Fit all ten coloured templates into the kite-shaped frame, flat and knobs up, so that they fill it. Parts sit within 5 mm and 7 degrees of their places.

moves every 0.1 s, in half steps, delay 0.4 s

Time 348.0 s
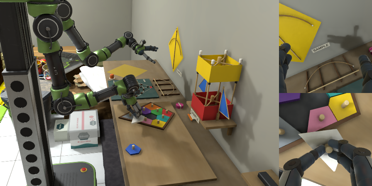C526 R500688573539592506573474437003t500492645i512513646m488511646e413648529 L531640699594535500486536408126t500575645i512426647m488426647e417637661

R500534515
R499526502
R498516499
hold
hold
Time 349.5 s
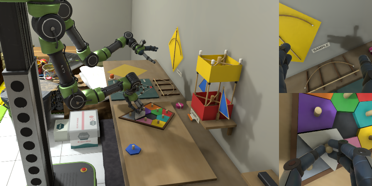C526 R502697593540592506577470444003t500492645i512513646m488510646e419646535 L531640699594535500486536408126t500575645i512426647m488426647e417638661

R502510501504500516500
R504510499503500520500
R505508497503500520500
R503504497502500516500t500506497i500493497m500494498
R501502496502500510500
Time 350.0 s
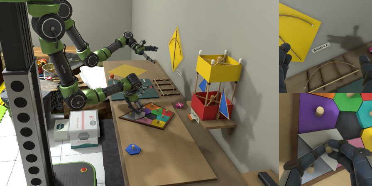C526 R502699594536593507579474444002t500493645i512513646m488511646e421646536 L531640699594535500486536408126t500575645i512426647m488426647e417638661

R499502496501500506500
hold
hold
hold
R499498496t500503499i500497499m500497499
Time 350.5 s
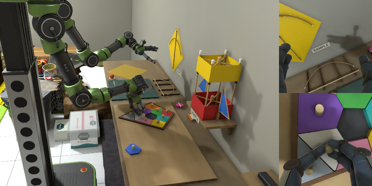C526 R502700594525596508581484444002t500492645i512513646m488510646e427644537 L531640699594535500486536408126t500575645i512426647m488426647e417638661

Rt500501500i500499500m500500501
R499496496t500499500i500502500m500502500
R500494498t500497500i500503500m500503500
R500488498t500496500i500504500m500504500
R498478499t500489500i500508500m500509500
R498460499t500484500i500513500m500512500
R497446495500502500500t500487500i500509500
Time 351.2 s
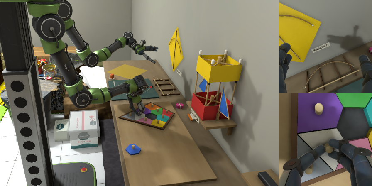C526 R502700593525597508581484444006t500491645i512515646m488512646e427644537 L531640699594535500486536408126t500575645i512426647m488426647e417638661

R497452480500508498500i500503500
R496468458498518499500
R493486423495534497500
R490494393493548496500
R489498373491556496500
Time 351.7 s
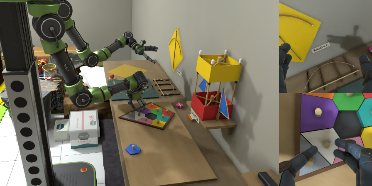C526 R502691592526596508579484441034t500474645i512526646m488525646e426644537 L531640699594535500486536408126t500575645i512426647m488426647e417638661

R489500365489560499500
R490500362488562501500
R490500362488564501500
R490500360488564503500
R490500360488564503500
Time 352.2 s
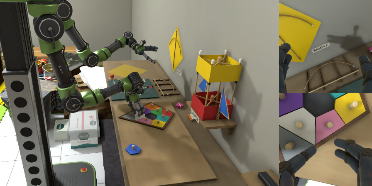C526 R501690569527596493555479419034t500474645i512525646m488525646e415648529 L531640699594534499486536408126t500575645i512426647m488426647e417638661

R490498360489562505500
R490500362491562506500
R492498370493558506500
R493500382493552506500
R495506413495540503500
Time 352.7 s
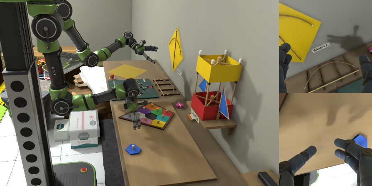C526 R499690537516595474510472404034t500474645i512525646m488525646e407648525 L531640699594535500486536408126t500575645i512426647m488426647e417637661

R496514443497526503500
R498516474
R500516490498504500500
hold
hold
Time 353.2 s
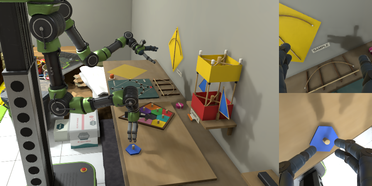C526 R497692513501595467475469408034t500474645i512525646m488525646e407648524 L531640698594535500486536408126t500575645i512426647m488426647e417637661

hold
hold
R498518499t500505500i500496500m500495500
R498536499
R498538499i500496500
R498526500t500505500i500496500m500495500
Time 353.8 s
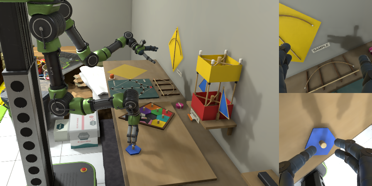C526 R497693512500594467474468409034t500474645i512525646m488525646e407648524 L531640699594535500486536408126t500575645i512426647m488426647e417637661

R498514500t500505500i500496500m500495500
R498508500i500496500m500495500
Rt500504500i500496500m500495500
Rt500504500i500496500m500495500
Rt500503501i500496500m500495500
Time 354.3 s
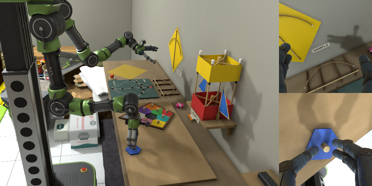C526 R497699512500594467474468409022t500480645i512520646m488519647e407648524 L531640698594535500486536408126t500575645i512426647m488426647e417637661

Rt500503501i500496500m500495500
Rt500503501i500496500m500495500
Rt500504500i500496500m500499500
Rt500501500i500500501m500499499
Rt500503498i500498499m500496498
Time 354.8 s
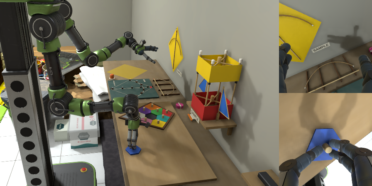C526 R497700513500594467474468409009t500487645i512514646m488512647e407648524 L531640699594535500486536408126t500575645i512426647m488426647e417637661

Rt500506497i500495498m500493497
Rt500508496i500494497m500492497
Rt500507497
Ri500494497m500495498
Ri500494498
hold
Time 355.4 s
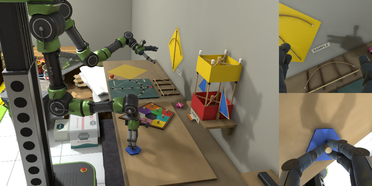C526 R497700512500594467475468409003t500490645i512512646m488509646e406648524 L531640699594535500486536408126t500575645i512426647m488426647e417638661

hold
R500492498
R498480499
R498458499
R498440500500498500500
R501440506500492500500
R504452516500480500500
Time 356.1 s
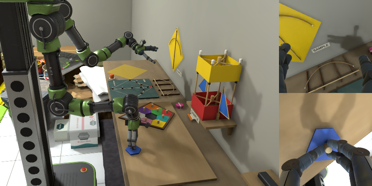C526 R497700512500594467475468409003t500490644i512512646m488508646e407648524 L531640698594535500486536408126t500575645i512426647m488426647e417637661

R508472531500460498500
R514486546499438496500
R517494560498422492500
R519496567499414488500
R518494570500412484500
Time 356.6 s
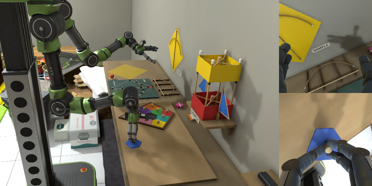C526 R498688514503594467482468407003t500490644i512512646m488508646e408648524 L531640699594535500486536408126t500575645i512426647m488426647e417637661

R517494568499410480500
R517492568496410476500
R519492567496410474500
R521494567494412475500
R521494567490412478500
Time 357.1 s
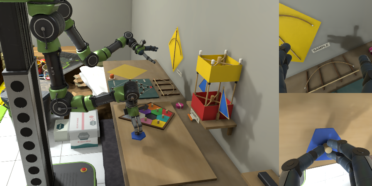C526 R502687529530592476537465414003t500490644i512512646m488508646e407648524 L531640699594535500486536408126t500575645i512426647m488426647e417637661

R521496567486410479500
R523496568485410481500
R523496568483410484500
R525496568482410486500
R525496568481410488500
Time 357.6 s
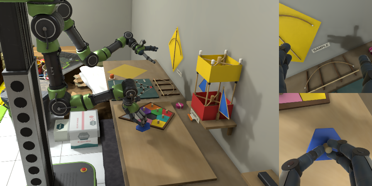C526 R508685545555583502576450458003t500490644i512512646m488508646e407648525 L531640699594535500486536408126t500575645i512426647m488426647e417637661

R524498570479410491500
R526498570479410491500i500493497m500496499
R526498570480410493500
R528498569479410499500
R528500569477412508500
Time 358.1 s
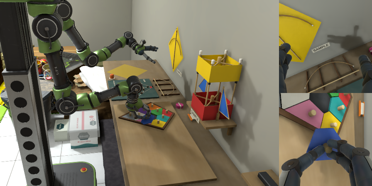C526 R514685561553579531576440523003t500490644i512512646m488508646e417647528 L531640699594535500486536408126t500575645i512426647m488426647e417637661

R527504567478414518500
R527508565480418526500
R523512560483426529500
R518514549488438526500
R510526532492458518500
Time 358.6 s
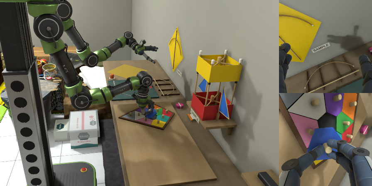C526 R520685578525585546540448576002t500490644i512511646m488509646e435642537 L531640699594535500486536408126t500575645i512426647m488426647e417638661

R504536516496476509500
R499534504499490504500
R500524498
R500512498
R500506498
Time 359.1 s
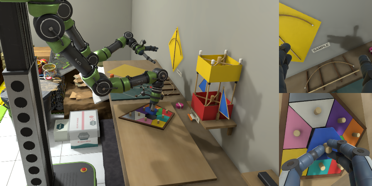C526 R524690590486591539506462592002t500490644i512511646m488509646e454629548 L531641699594535500486536408126t500575645i512426647m488426647e417638661

hold
hold
hold
R497500497499504496500
R497504497498506492500
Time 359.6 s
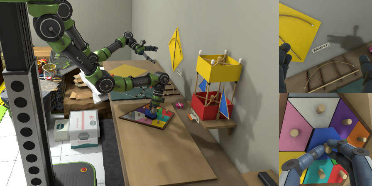C526 R524695590484591538504462592002t500490644i512511646m488509646e455628549 L531640699594535500486536408126t500575645i512426647m488426647e417638661

R495506497499506494500
R498504499
R498508499
R500510498
R501508496
R502506493498500499500
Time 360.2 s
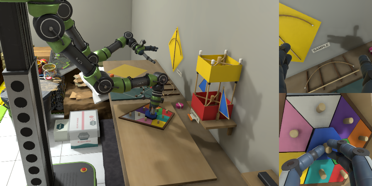C526 R524696590488592538506463593002t500490644i512511646m488509646e453630548 L531640699594535500486536408126t500575645i512426647m488426647e417638661

R500506494492500494500
R498508499489500490500
R494508501486500487500
R492508502484500487500
R493506504487500489500
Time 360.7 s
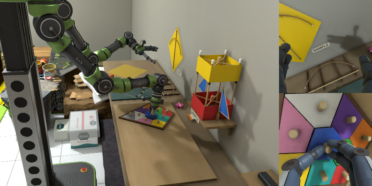C526 R524698589489592537506464593002t500490644i512511646m488509646e453630549 L531640699594535500486536408126t500575645i512426647m488426647e417638661

R495504503492500492500
R497502503
hold
hold
R498498499t500504499i500495498m500497499
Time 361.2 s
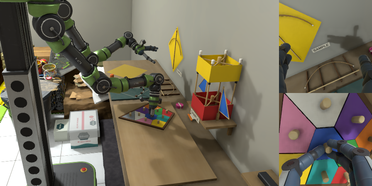C526 R523700590497596527503473596002t500491644i512511646m488508646e450631551 L531640699594535500486536408126t500575645i512426647m488426647e417638661

Rt500501500i500498500m500499500
R498496499t500499500i500501500m500501500
R498494499t500498500i500502500m500502500
R498488499t500497500i500503500m500504500
R498478499t500496500i500504500m500505500
R500456498t500487500i500514500m500516500
R500436498t500480500i500520500m500521500
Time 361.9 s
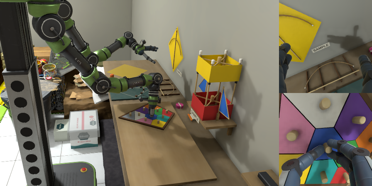C526 R523700590498597526503474597004t500489645i512512646m488509647e449631551 L531640699594535500486536408126t500575645i512426647m488426647e417638661

R498424499t500475500i500525500m500525500
R495420497501500498500i500516500
R486426493507500488500t500489500
R473438484515502476500
R442462467515504461500
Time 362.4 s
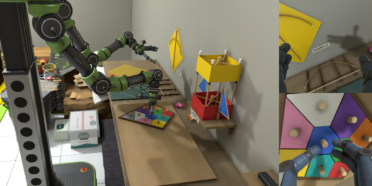C526 R523690591498597526503474597044t500469645i512532646m488530647e449632550 L531640699594535500486536408126t500575645i512426647m488426647e417638661

R414480452513506453500
R388492441501508456500
R379496436491510463500
R384500440486508468500
R400502447489506472500
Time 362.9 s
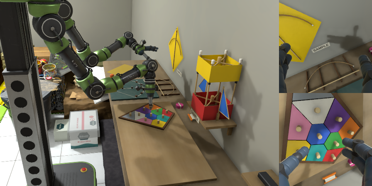C526 R517678587515593533499467594064t500459645i512540646m488540647e432642542 L531641699594535499486536408126t500575645i512426647m488426647e417638661

R431502462493504479500
R459500475
R483500488499502496500
hold
hold
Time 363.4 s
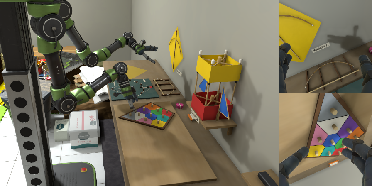C526 R493677574542587526496473596064t500459645i512540646m488540647e403649524 L531640699594534500486536408126t500575645i512426647m488426647e417637661

hold
hold
hold
hold
hold
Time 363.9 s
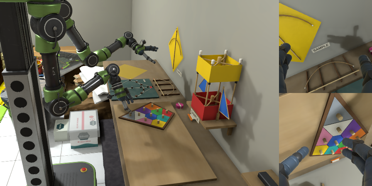C526 R490677572545586525496474596064t500459645i512540646m488540647e400649523 L531640699594535500486536408126t500575645i512426647m488426647e417637661

hold
hold
hold
hold
hold
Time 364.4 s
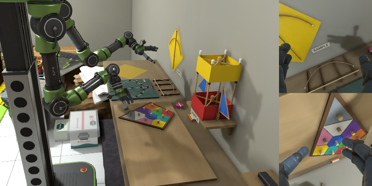C526 R490677572545586525496474596064t500459645i512540646m488540647e400649523 L531640699594535500486536408126t500575645i512426647m488426647e417637661

hold
hold
hold
hold
hold
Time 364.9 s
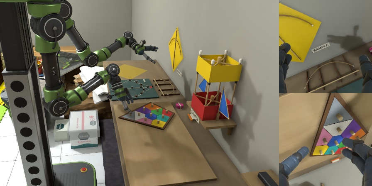C526 R490677572545586525496474596064t500459645i512540646m488540647e400649523 L531640699594535500486536408126t500575645i512426647m488426647e417637661

done
